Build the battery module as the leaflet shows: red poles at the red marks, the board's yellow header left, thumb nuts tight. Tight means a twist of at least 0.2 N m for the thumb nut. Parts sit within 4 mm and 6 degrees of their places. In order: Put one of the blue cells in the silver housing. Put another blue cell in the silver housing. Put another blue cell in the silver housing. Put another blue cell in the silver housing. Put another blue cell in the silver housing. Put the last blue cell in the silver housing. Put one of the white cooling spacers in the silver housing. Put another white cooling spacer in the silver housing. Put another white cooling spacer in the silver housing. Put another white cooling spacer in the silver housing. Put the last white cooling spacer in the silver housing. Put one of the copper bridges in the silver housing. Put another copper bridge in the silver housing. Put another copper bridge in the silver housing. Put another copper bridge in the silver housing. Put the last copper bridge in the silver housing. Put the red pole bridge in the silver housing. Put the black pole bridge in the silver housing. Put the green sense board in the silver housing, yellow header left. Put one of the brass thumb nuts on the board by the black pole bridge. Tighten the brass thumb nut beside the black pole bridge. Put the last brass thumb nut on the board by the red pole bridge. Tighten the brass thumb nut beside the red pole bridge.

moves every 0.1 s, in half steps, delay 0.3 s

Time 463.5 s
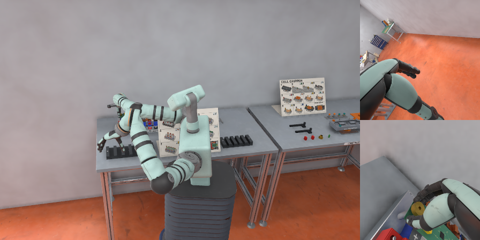C532 R404792734499600500481500598030t513521605i522563606m505562606e449732651 L437712524500600500600500497081t513510603i518411604m503410605e496711474

R474500509i499499500m500501500
R465500498i500501500
R461498492
R473498483t507506500
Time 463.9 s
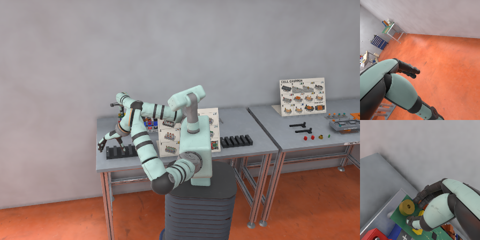C532 R405792739500600500482500598026t511519605i520558606m506557605e449733656 L437712524500600500600500497081t513510603i518411604m503410605e496711474

R495498472t505507499
R516496474t501502500
R533496491
R541498504t499499500e504486488
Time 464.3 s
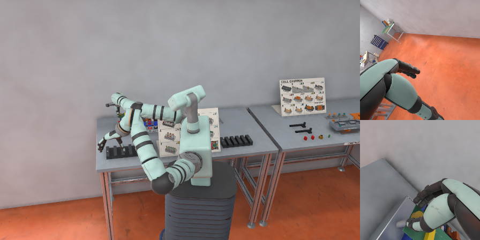C532 R398793736500600500482500598027t513519605i520559606m506558605e448735654 L437712524500600500600500497081t513510603i518411604m503410605e496711474

R546498508m499493499e503484492
R535498517m499492498e501490508
R514496529i498494499
R492496526i499495499m500499500
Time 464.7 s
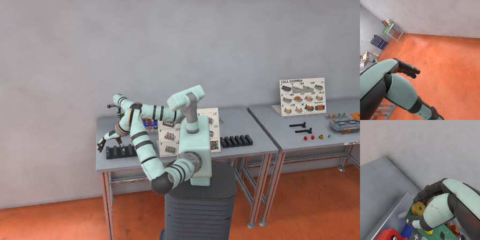C532 R403792734499600500481500598030t513520605i522563606m506563606e449732651 L437712524500600500600500497081t513510603i518411604m503410605e496711474

R474498509i500499499m500501500
R465500498
R461498492i500501500m500501500
R471498482t508506500
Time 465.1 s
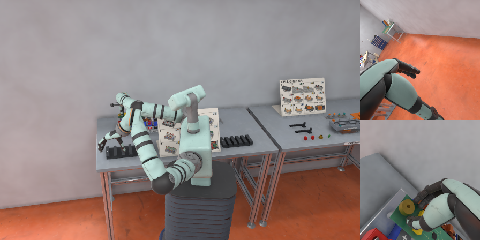C532 R405792739500600500481500598026t512519605i520558605m505557605e449733656 L437712524499600500600500497081t513510603i518411604m503410605e496711474

R493498471t506507500
R516496474t502503500
R533496491t499500500
R543498505
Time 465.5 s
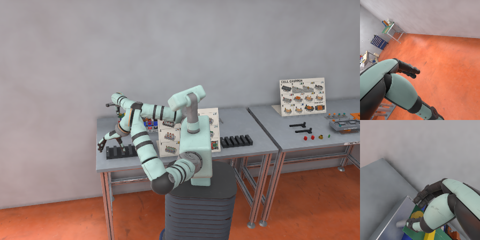C532 R398793736500600500482500598027t513519605i520559605m505558605e448735654 L437712524500600500600500497081t513510603i518411604m503410605e496711474

R548498509m498493499e503484492
R535496510m498492498e500490503
R508496513i498494499e499504516
R488496511500488500500i499494500m500499500e499500522
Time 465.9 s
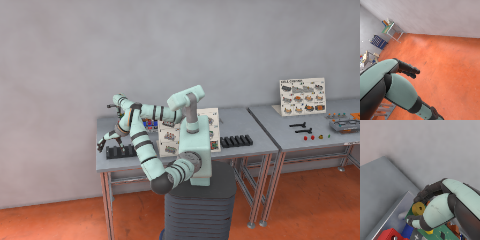C532 R403793734499600500481500598030t513520605i521563606m506563606e449732651 L436712524500600500600500497081t513510603i518411604m503410605e496711474

R479500502500468500500i499495500m501501501e501490520
R482500497500450500500i500498500e502486514
R494498501500438500500e502484521
R502496501502450501500i501501500
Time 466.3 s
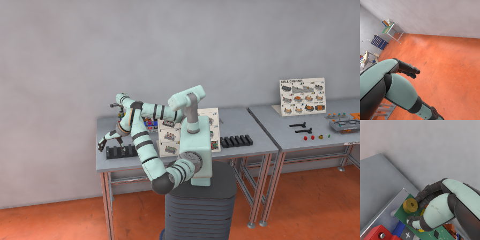C532 R404792736499600500474500597025t513520605i520559605m505557605e449730654 L437712524500600500600500497081t513510603i518411604m503410605e496711474

R503494502500478503500e501496508
R504496501
Ri500501500
hold
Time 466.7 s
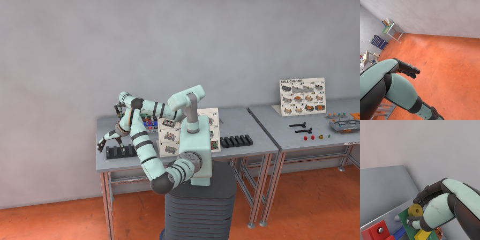C532 R402792736500600501441499581026t513520605i520557605m506558606e450727657 L437712524500600500600500497081t513510603i518411604m503410605e496711474

R502498501
R503498500500500500500t500498500i500502500m500502500
R506500495
R506500492i500502500e498510489
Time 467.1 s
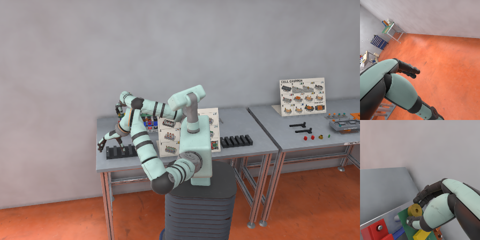C532 R402792736499600500440500580026t513520605i520558605m506558606e450727657 L437712524500600500600500497081t513510603i518411604m503410605e496711474

hold
hold
R503498500
Rm499500499
